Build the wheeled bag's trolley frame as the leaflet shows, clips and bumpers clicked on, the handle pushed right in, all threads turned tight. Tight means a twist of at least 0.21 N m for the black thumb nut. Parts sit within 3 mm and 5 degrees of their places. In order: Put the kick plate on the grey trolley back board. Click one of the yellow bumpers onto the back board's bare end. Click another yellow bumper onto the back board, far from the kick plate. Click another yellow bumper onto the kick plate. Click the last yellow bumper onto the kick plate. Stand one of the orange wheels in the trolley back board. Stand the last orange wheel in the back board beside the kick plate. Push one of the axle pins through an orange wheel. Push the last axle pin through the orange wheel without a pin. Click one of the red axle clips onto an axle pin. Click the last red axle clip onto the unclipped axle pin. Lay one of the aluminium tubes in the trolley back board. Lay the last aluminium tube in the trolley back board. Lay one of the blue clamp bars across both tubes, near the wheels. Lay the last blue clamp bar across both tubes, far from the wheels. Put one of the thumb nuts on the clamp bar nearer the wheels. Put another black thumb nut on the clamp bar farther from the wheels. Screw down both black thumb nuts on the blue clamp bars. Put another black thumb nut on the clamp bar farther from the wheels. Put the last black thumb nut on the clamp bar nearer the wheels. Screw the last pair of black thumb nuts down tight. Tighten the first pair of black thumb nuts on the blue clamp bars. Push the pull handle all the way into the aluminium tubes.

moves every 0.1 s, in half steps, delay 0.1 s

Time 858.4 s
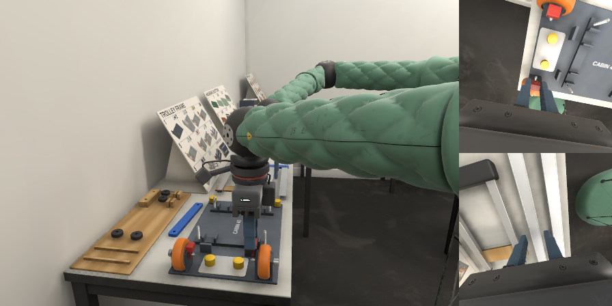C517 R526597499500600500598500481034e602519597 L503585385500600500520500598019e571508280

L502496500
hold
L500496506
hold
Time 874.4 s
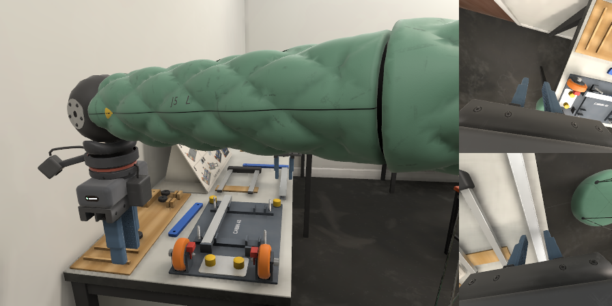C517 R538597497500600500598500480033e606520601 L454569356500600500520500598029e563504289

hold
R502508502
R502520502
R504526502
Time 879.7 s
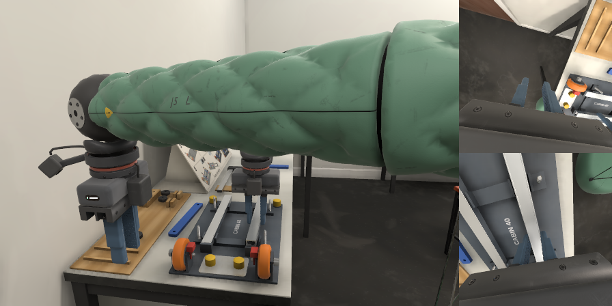C517 R509598426499600496598500480021e563525542 L454569356500600500520500598029e563504289

R502506502
hold
hold
hold
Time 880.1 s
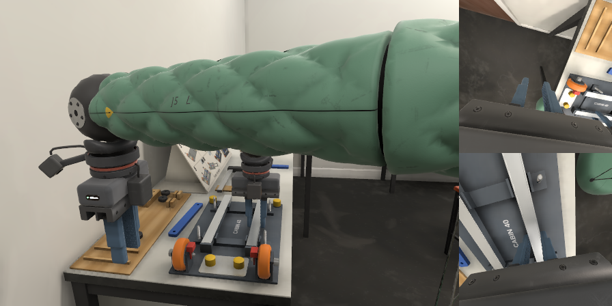C517 R509600426499600496598500480021e563525542 L454569356500600500520500598029e563504289

R502500502498500502512
hold
hold
hold
R502484500
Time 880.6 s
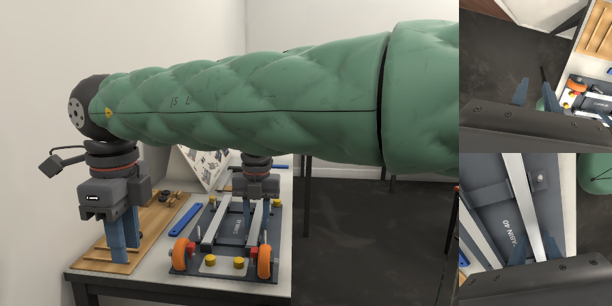C517 R509600426499600496598500480033e563525542 L454569356500600500520500598029e563504289

R500462502
R478452511500502500503
R443464527500504500500
R412482540502506498500
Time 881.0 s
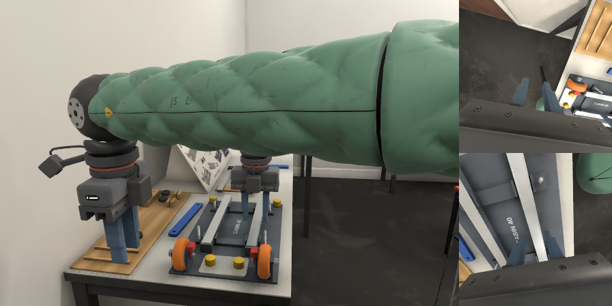C517 R507595427499600496598500480036e563522543 L454569356500600500520500598029e563504289

R396496547504508498500
R394500547504508500500
R394502547504506502500
R398502547502506502500
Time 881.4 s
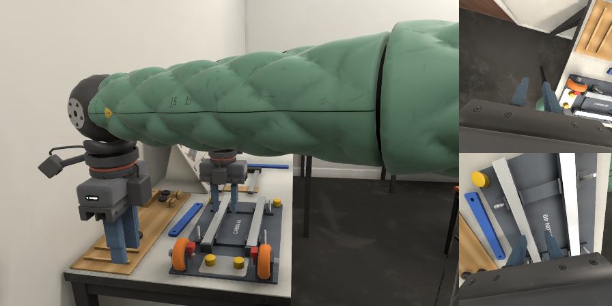C517 R484593437500600498597499474036e561522537 L454569356500600500520500598029e563504289

R404502542502506502500
R421506535502506502500
R449516524
R478520511
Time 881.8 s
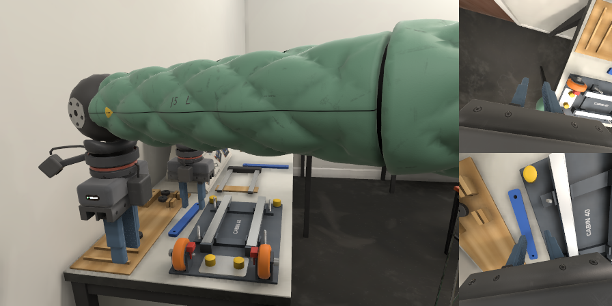C517 R467594444500600499596500471036e559524532 L454569356500600500520500598029e563504289

R494512504
hold
hold
hold
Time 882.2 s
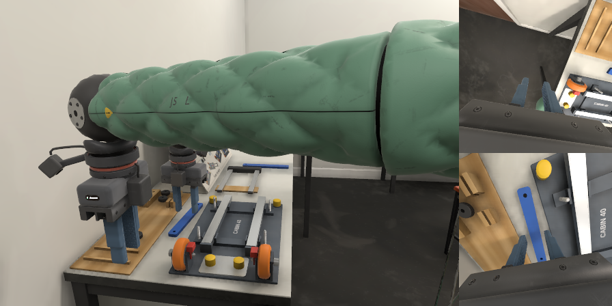C517 R464598445500600499595500470036e559526530 L454569356500600500520500598029e563503289

R502498502
hold
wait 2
R502496500
hold
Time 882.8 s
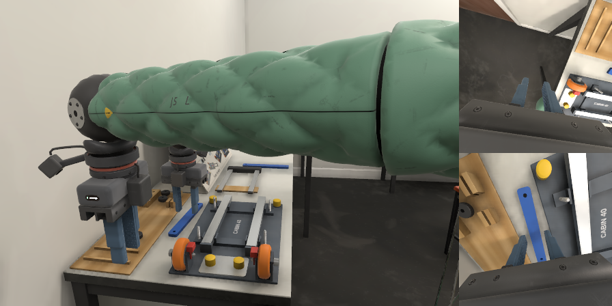C517 R464598445499600500595500470036e559526530 L454569356500600500520500598029e563504289

hold
hold
R502508502
R500518502
R502524502
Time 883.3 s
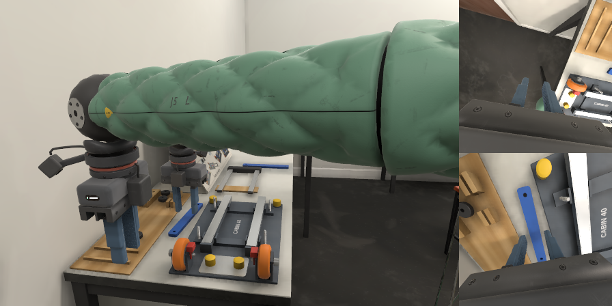C517 R464598445499600500595500470036e559526530 L454569356500600500520500598029e563504289

R502520502
R502512502500500500500
R502506500500500500464
hold
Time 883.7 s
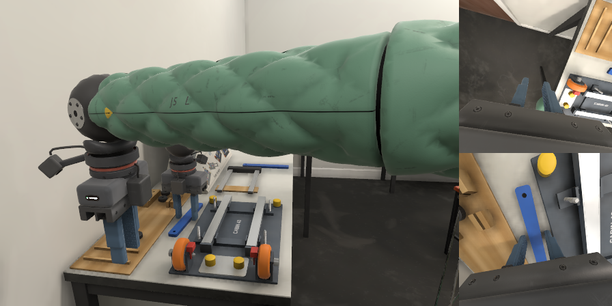C517 R463603445500600500595500470036e559529529 L454569356500600500520500598029e563504289

hold
hold
R502492502500502500500
R502472502500504500500
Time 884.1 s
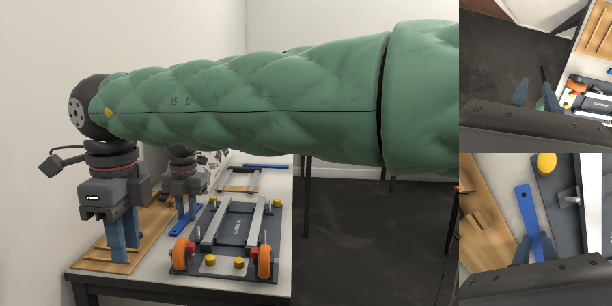C517 R463604445500600500595500470023e559529529 L454569356500600500520500598029e563504289

R506446498500514500500
R517424485500546500500
R535420466500580500500
R552442448500592500500e491470476
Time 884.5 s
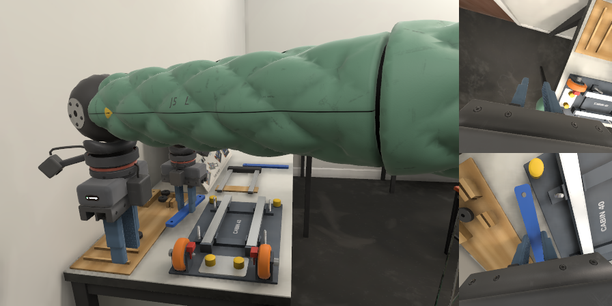C517 R464595444500600500590500456023e559524530 L454569356500600500520500598029e563503289

R563470431500590500500e493484470
R573486421500590500500
R576492417500592500500
R576492417500590498500
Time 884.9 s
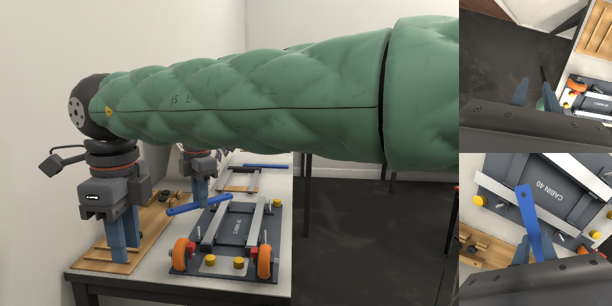C517 R476587430499600500545501411023e558518528 L454569356500600500520500598029e563503289

R578492416500586498500
R563500433500566500500
R540514460500540500500
R519518485498518500500
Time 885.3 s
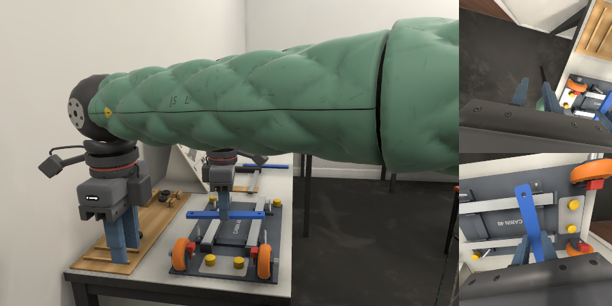C517 R491587414499600501489501401023e557516522 L454569356500600500520500598029e563503289

R508510496
hold
hold
R502496502
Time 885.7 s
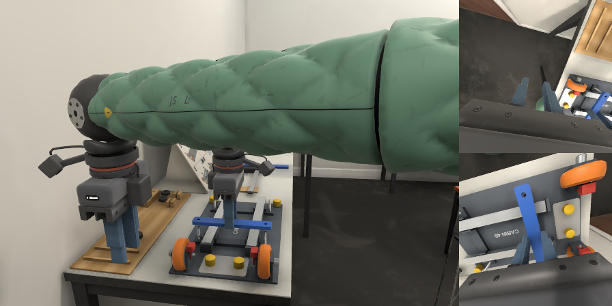C517 R493590412500600500481500402023e557518521 L454569356500600500520500598029e563503289

hold
hold
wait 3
R502500502
R502502502
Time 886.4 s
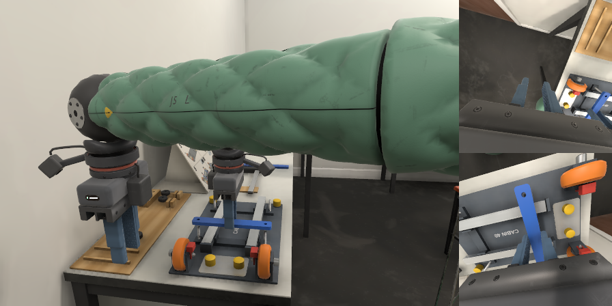C517 R493590412500600500481500402023e557518521 L454569356500600500520500598029e563503289

R502504502500500498500
R502506502
R502508502500500500500
R502508502
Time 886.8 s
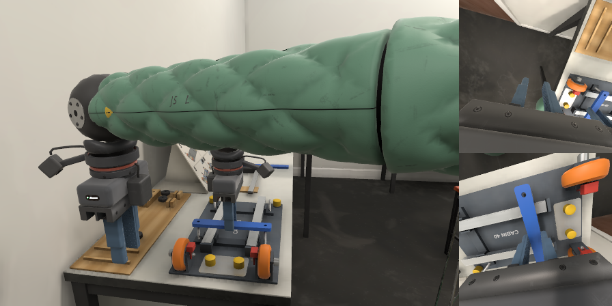C517 R493591412501600500481500402023e557519521 L454569356500600500520500598029e563503289

R502504502
hold
hold
hold
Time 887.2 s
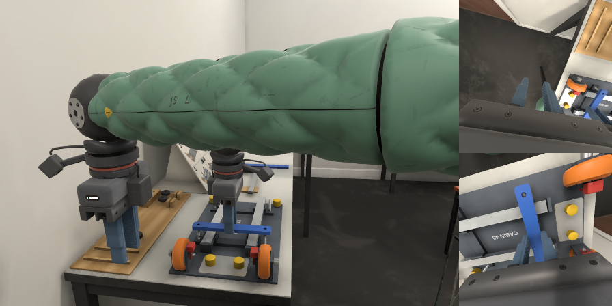C517 R493593412500600500481500402023e557520521 L454569356500600500520500598029e563503289

R502504502
R502514502
R502516502
R502512500
hold
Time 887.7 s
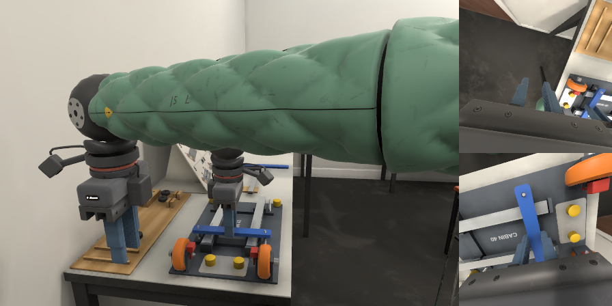C517 R493596412500600500481500402023e557521521 L454569356500600500520500598029e563503289

R504500500500500500510 L502496506500498500508
L495502522
L484510545500494502500
L471520573500486508500
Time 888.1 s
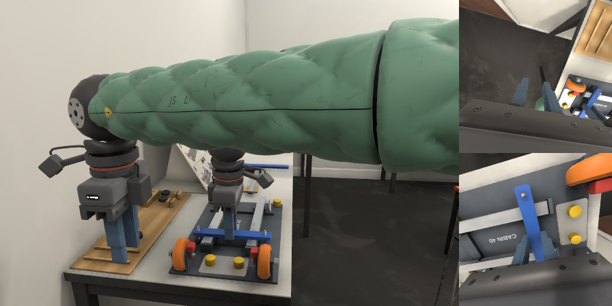C517 R493597412500600500481500402029e557522520 L453570357500600500519500598032e562503290

L460524590501474512500
L457526604501466516500e442512583
R502492502 L455528604501464518500e444510587
R504470506 L456526602499464518500e444514593
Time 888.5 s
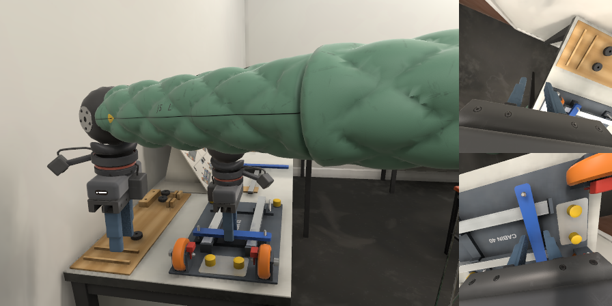C517 R493597412501600500481500402033e557522520 L445575374493600500503500600037e553505301

R507450516500500502503 L457528604499462518500e442522601
R516456555 L455526604497462518500e447516608
R528478597 L456526602495462518500
R534492625 L456526602495462518500
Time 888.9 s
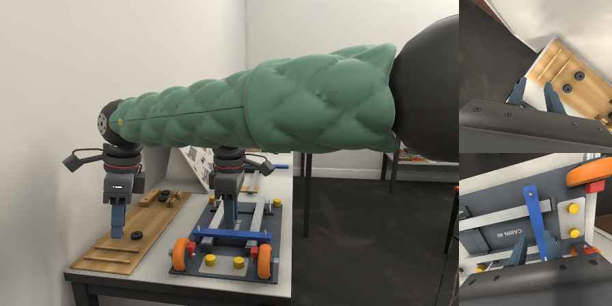C517 R494590416500600501481500402035e558518526 L435582395482598495476500597037e543505319

R536498629 L456526602495462516500
R536504631500502498500 L458526596493466514500e458530640
R538504630 L462526588493472512500e464534640
R538504630 L475526559496482510500e475534605
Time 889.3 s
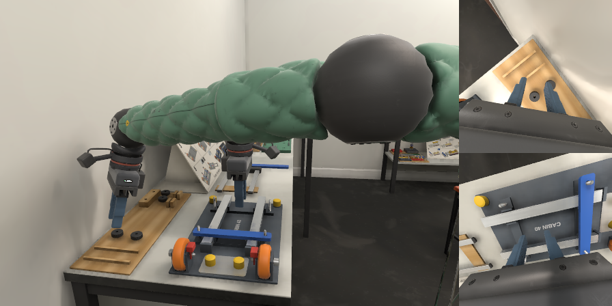C517 R501590442499600500480500402036e566517550 L426588416474595485452500588037e535508342

R538502626 L489526529498492506500
R536502627e560506593 L496516506
R536500631e566504593 L502508502
R536502629e566506583
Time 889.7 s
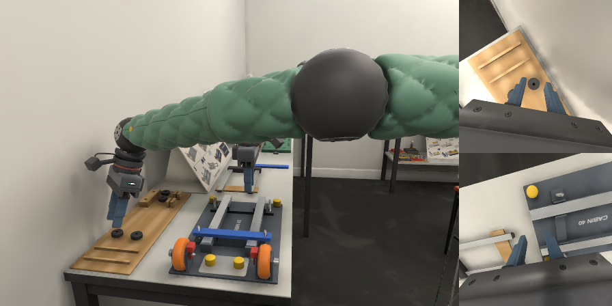C517 R508591469500600500480500402036e579517572 L422594424471594481445500583037e532511353

R536504631
R536504629
R536502627
R536502629e579508569
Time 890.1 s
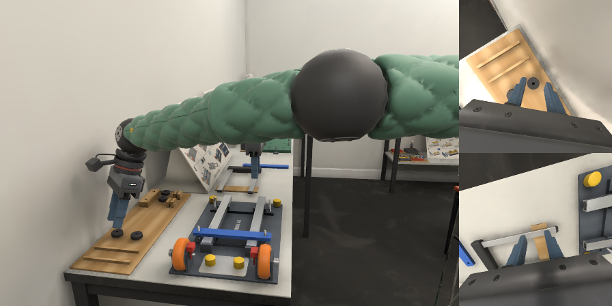C517 R515592496500600500480500402036e595517592 L422594425471594481445500583037e532511353

R536502627500502500500e579506563 L502496500500498500500
R536502627e576506555
R536502625e580504553 L502496498500500500500
R535504623
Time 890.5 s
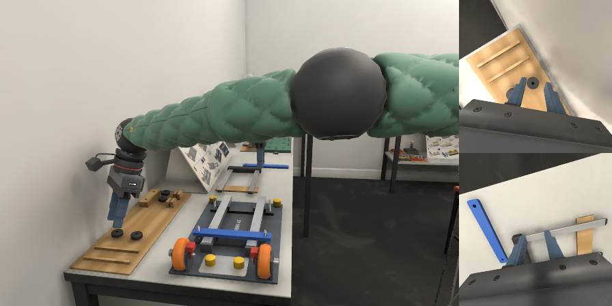C517 R522593522500600500479499402036e614517607 L422594425471594481444500583037e532511354

R531502609
R521508575502500500500
R514520543
R505518518
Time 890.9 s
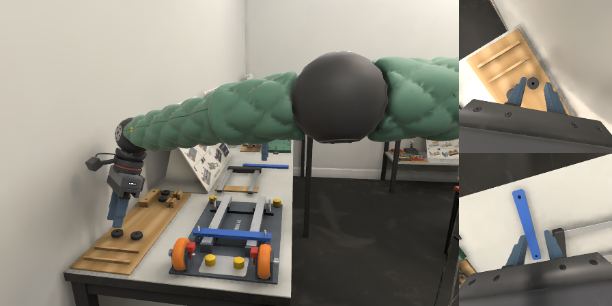C517 R528595545500600499479499402036e631518616 L422594425471594481444500583037e532512353

hold
R502500496
hold
hold
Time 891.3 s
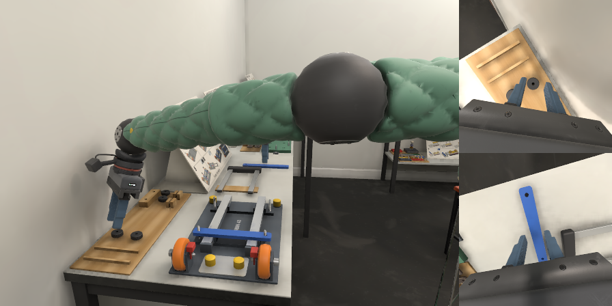C517 R528598547500600500479500402036e632519617 L422594425471594481444500583037e532512353

hold
hold
hold
R500496496 L502498496
R500496494 L502498494
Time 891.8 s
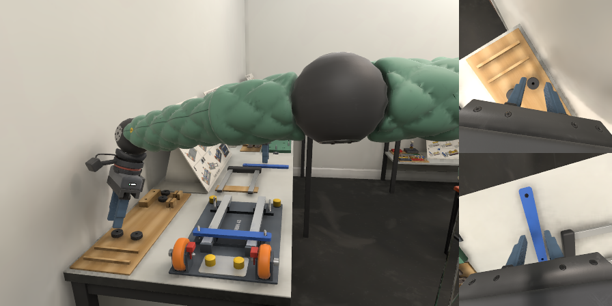C517 R528598547500600500479500402036e632519617 L422594425471594481444500583037e532512353

L502498492
hold
L502498498
hold
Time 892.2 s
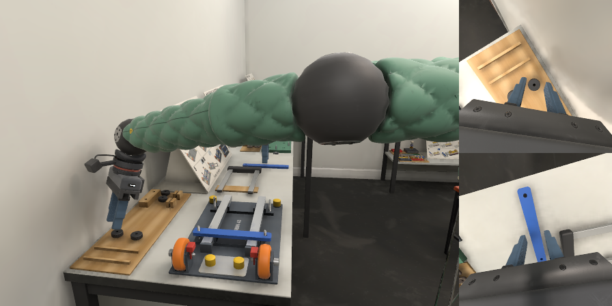C517 R528598547500600500479500402036e632519617 L422594424471594481444500583037e532512353

hold
R502506498
R502516498
R502522498
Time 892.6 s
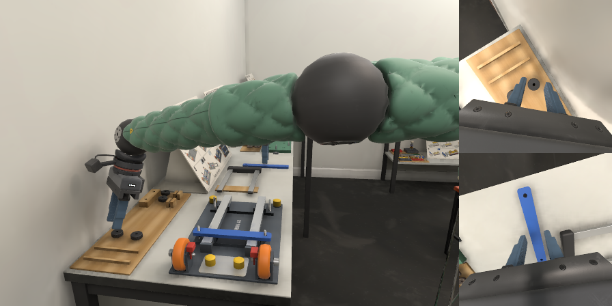C517 R528599547500600500479500402036e632520617 L422595424471594481444500583037e532512353

R502520498
R502516498
R502510498500502500464
hold
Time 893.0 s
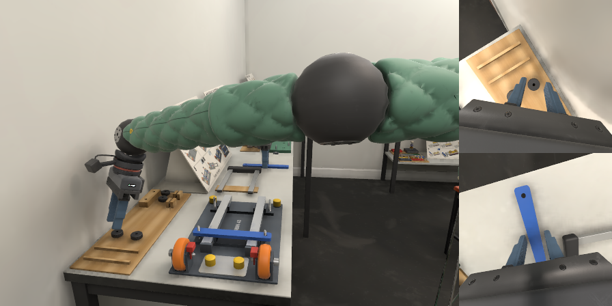C517 R528604546500600500479500402036e631522616 L422595424471594481444500583037e532512353

hold
hold
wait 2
R502494498
R500476490
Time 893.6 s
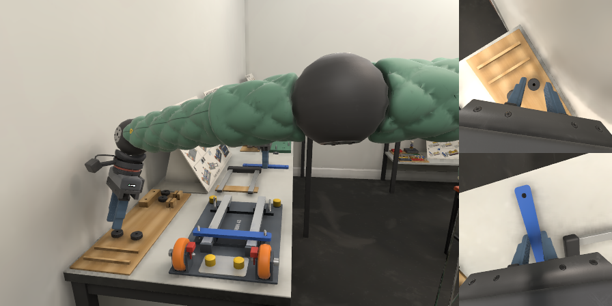C517 R528604546500600500478500402023e631522616 L422595424471594481444500583037e532512353

R495454476
R485452439
R474466401500498500500e418490456
R466480375e399492442
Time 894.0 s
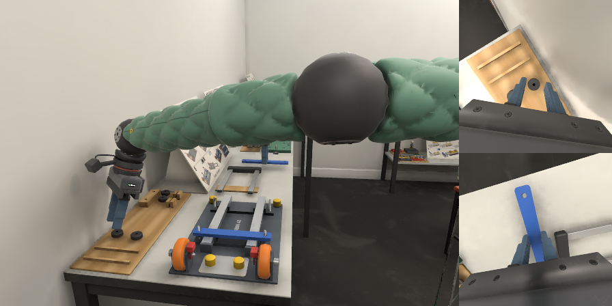C517 R527597541500600500478500402023e628520615 L422594424471594481444500583037e532512353

R462482370e393498433
R464482369e395500427
R466482371e398498422
R466482373
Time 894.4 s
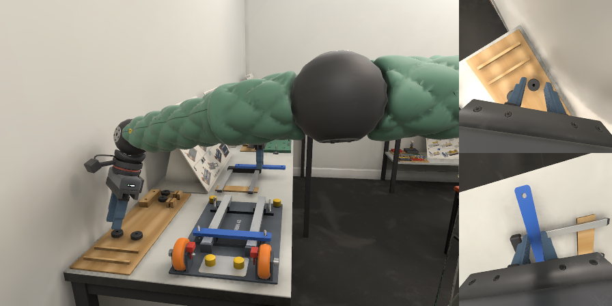C517 R519594515500600500479500402023e608517603 L422594424471594481444500583037e532512353

R464476371500498500500
R466480369
R464482367
R464482371e415498398
